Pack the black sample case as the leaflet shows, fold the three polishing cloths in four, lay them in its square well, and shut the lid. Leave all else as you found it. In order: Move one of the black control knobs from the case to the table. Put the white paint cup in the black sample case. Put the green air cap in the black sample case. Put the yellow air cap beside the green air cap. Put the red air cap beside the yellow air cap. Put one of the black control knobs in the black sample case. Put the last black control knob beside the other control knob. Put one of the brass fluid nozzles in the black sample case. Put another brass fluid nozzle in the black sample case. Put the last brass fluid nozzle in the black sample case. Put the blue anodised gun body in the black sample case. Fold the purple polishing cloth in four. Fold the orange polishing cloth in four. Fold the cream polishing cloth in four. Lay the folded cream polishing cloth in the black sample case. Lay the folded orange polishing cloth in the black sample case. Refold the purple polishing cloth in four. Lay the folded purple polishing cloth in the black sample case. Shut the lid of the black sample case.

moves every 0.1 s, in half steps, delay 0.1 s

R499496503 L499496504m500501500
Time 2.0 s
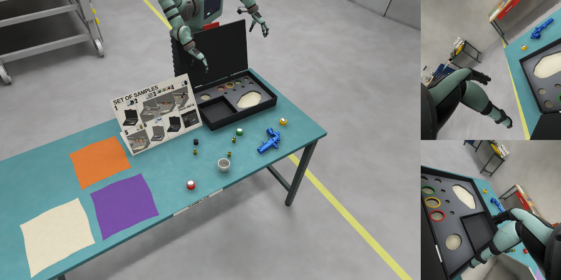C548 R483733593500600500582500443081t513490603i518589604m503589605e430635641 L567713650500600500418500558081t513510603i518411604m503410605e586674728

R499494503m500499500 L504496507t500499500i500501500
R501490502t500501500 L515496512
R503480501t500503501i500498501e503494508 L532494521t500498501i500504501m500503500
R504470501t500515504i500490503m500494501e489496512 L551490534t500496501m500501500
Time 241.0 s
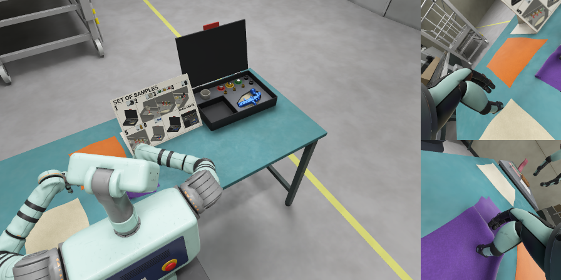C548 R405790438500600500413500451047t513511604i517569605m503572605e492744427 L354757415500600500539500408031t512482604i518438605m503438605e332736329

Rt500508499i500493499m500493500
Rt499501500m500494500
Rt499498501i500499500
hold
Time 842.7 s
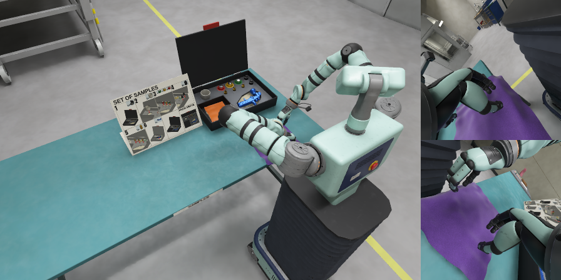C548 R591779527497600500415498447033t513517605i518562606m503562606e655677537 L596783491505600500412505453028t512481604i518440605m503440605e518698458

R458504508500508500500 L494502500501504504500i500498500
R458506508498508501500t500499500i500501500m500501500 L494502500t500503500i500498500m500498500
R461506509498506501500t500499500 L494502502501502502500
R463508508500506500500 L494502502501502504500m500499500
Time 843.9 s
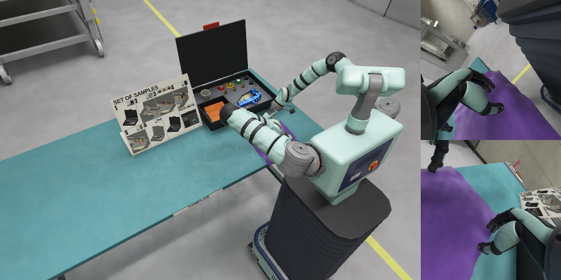C548 R574786530498600498410497456035t513515605i518563606m503563606e640686534 L593786492502600501410502456036t512485604i518437605m503437605e519696459

R501498497
R501498497
hold
R502502499 L502504499502500499500
R504508499502500499500 L502510499
R503510497 L501510497
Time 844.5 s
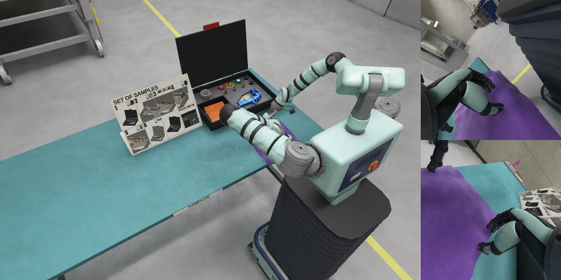C548 R574786531498600498410497456035t513515605i518563606m503563606e640687534 L593786492502600501410502456036t512485604i518437605m503436605e519698459

R503510497 L504510499499500498500
R502508499 L504508499
R502506499 L501506497502500499500
R503504497 L501504497
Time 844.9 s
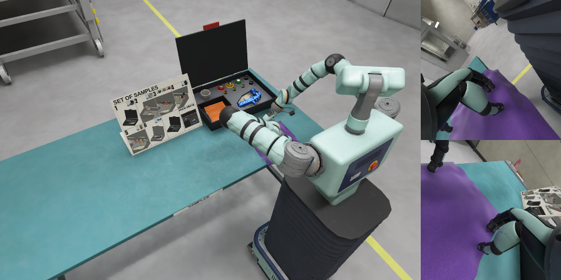C548 R575789531498600499410498456035t513515605i518563606m503563606e640689534 L594789492503600501410503456036t512485604i518437605m503436605e519700459

R503502497 L501502497
hold
L502498499
hold
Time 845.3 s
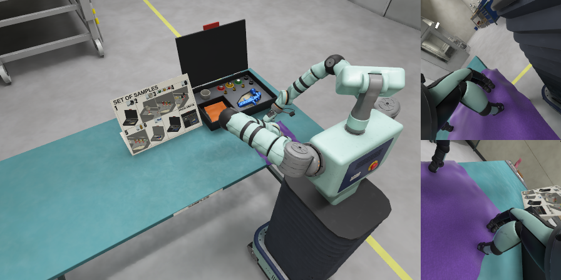C548 R575790531498600499410498456035t513515605i518563606m503563606e640690534 L594790492503600502410504456036t512485604i518437605m503436605e518702459

hold
L501498497
R499498498 L501500497
R499500498 L501502497
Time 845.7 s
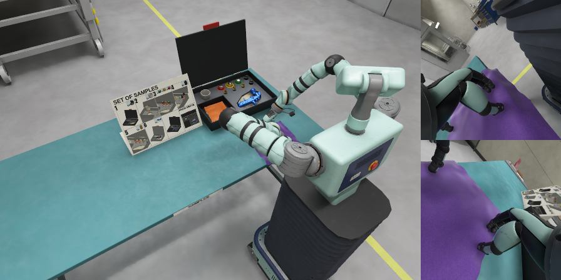C548 R575790531498600499410498456035t513515605i518563606m503563606e640690534 L594790492503600502410504456036t512485604i518437605m503436605e518702459

R501502497
L501502497
hold
R501502497 Lt501500501
hold
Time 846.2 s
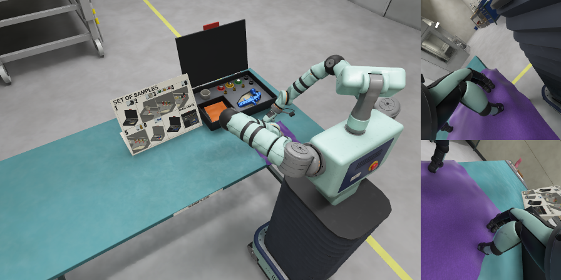C548 R575790530498600499410498456035t512515604i518563606m503563606e640690534 L594790492503600502410503456036t512485604i518437605m503436605e519703459

R502504499501500502500 L499504498
Rt501499500 L499504498t502500500
R499502498
R499502498t501499500
L501502497
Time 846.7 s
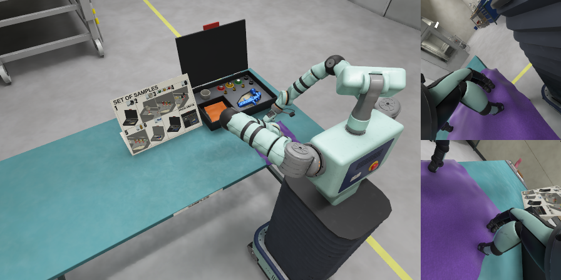C548 R575790530498600500410498456036t512515604i518563606m503563606e640690534 L594790492503600502410503456035t512485604i518437605m503436605e519702459

L501502497
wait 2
R502502499
R502502499499500503500t501502501i500498500m500498500 L501502497500498500500t501498501i500502501m500502500
Rt501504500i500496499m500498499 Lt501494500i500504500
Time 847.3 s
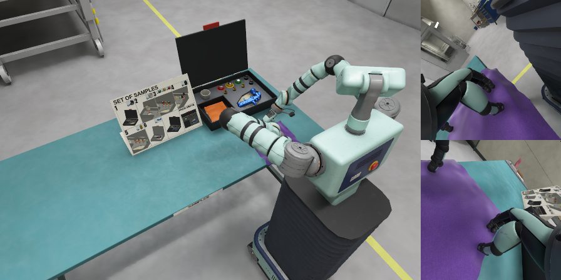C548 R575790531498600499410498456036t513515604i518563606m503563606e640690534 L594790492503600502410503456035t512485604i518437605m503437605e519702459

Rt501512498i500492498m500495498 L501502497500500500500t501486498i500508499m500505499
Rt501519495i499488497m500493498 Lt502480495i499512497m500507498
Rt501513497i500492498m500495499 Lm500507498
Rt501512497i500492498m500495499 Li500507498m500506499
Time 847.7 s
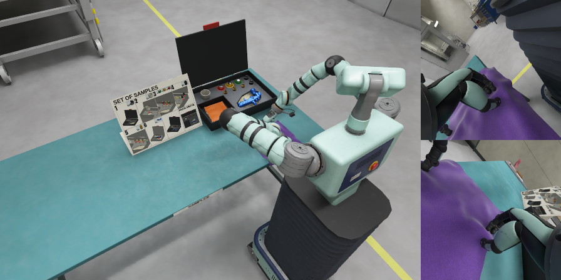C548 R575791531497600499410497456015t513528602i517553603m503557604e641691535 L594791492502600502410503456012t513470602i517447604m503443604e519703459

R501498497t500506499i500495500m500496500 L501498497t500500501i500501501m500503501
R501500497t500501500i500498500 L501500497t499505502i500498501m500501501
R501500497t499497502i500500501m500499501 L501502497t499506503
R501502497t499495502i500502501 Li500498501
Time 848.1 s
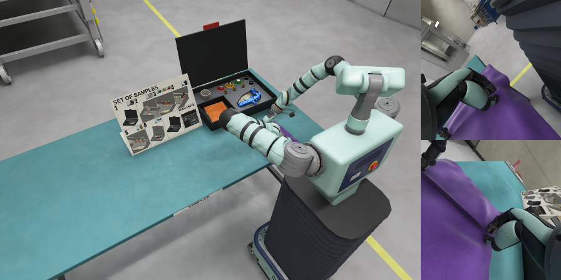C548 R575791530497600499410497456004t514534601i517549603m503553603e641691535 L594791492503600502410503456006t514467602i517450604m503447604e518703459

R502502499t499495502 Lt500504502
R502504499t499495502i500502501m500500501 Lt500505502m500500501
Rt499495502i500502501 Li501498501
Rt499494502i500503501m500501501 Lt500506502m500499501
R502504499t499492502i500505501m500503501 Lt500507502i500497501m500498501
Rt499491502i500506501m500504501 Lt500508502i500496501m500497501
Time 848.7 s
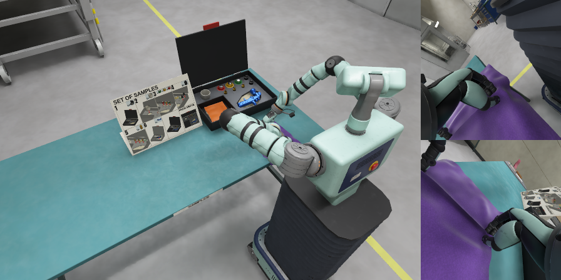C548 R575791530497600499410496456006t513532602i517550604m503552604e641691535 L594791492503600502410503456009t513469603i518448605m503447605e519703459

R503502501t499491502i500505501
Rt499491502i500504501m500503501 Lt500509501i500496500m500497500
Rt500491502i500503501 L499504498t500510501i500497500
Rt500491502m500502501 Lt500510501i500497500m500498500
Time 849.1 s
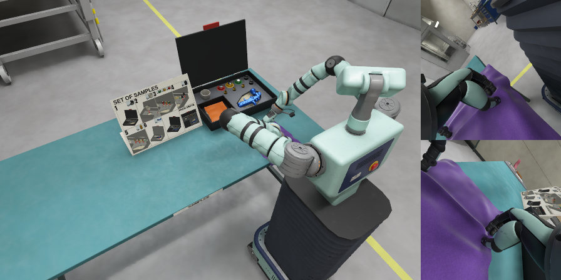C548 R575791530497600499410497456015t513527603i517555605m503555605e641691535 L594791492503600502410503456014t513472603i518445605m503445605e519703459

Rt500496502i500499501m500498501 L499502498t500504501i500501500m500502500
Rt500501500i500497499m500499499 Lt500499501m500501500
R502504499t501509498i500492498m500496499 Lt501491498i500506498m500503499
R502502499t501516495i500488496m500494498 Lt501484495i500510497m500505498
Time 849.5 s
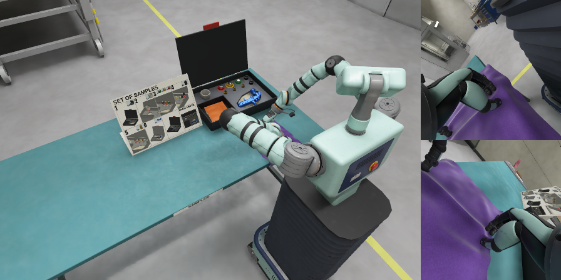C548 R575791530497600499410497456016t513526604i517555606m503555605e641691535 L594791492502600502410503456018t513475604i518445605m503445605e519703459

R501502497t501515495 Lt502484495i500510497m500505498
Rt501511496i500493498m500496499 L502502499m500504499
Rm500497499 Lt501493498m500503500
R501500497t501508497i499494498 Li499505499
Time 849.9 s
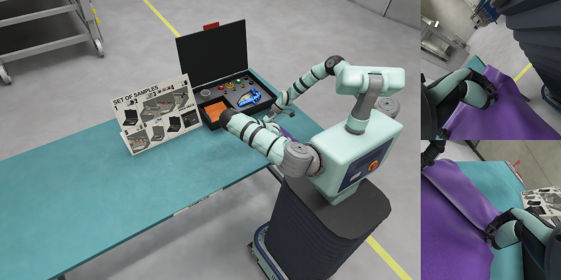C548 R575791531497600499410497456000t514536601i518547603m503550603e641691535 L594791492503600502410503456000t514463601i518452603m503449603e519703459

Rm500498500 L499502498t501493497i499506498m500503499
R502502499t501506498i500495498 L499504498t501492497i499507498m500504499
Rt501504499i500496499 Li500507498
Rt500502500i500497500m500500501 Lt501493497
R500504500 L499502498t501492497
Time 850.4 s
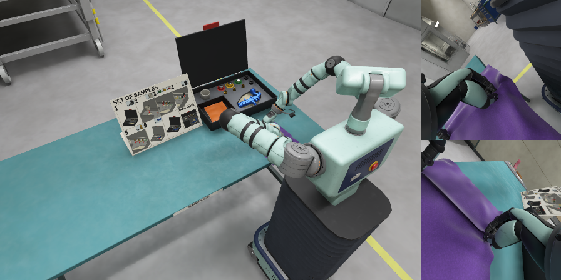C548 R575791530497600499410496456000t513537601i517547603m503547603e641691535 L594791492503600502410503456000t513463601i517452603m503450604e519703459

Rt501509497i500493498m500498500 Lt501491497i500508498
R502504499t501511496i500492497m500497499 Lm501504499
Ri499491497 Lt501490496
R502502499t501511495m501497498 Li499508497m500504499
Rt501512495 Lt501489496i499509497
Rm500497499
Ri500491496 Lt501489495m500504498
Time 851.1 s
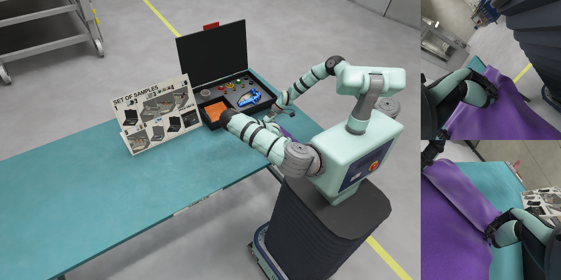C548 R575791530497600499410496456000t513537602i517547604m504546604e641691535 L594791492503600502410503456000t514463602i518452604m503452604e518703459

Ri500490496m500496499 Lt501488495m501505498
Li499510496
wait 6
R500494500 L500494500
R500484500 L498484501
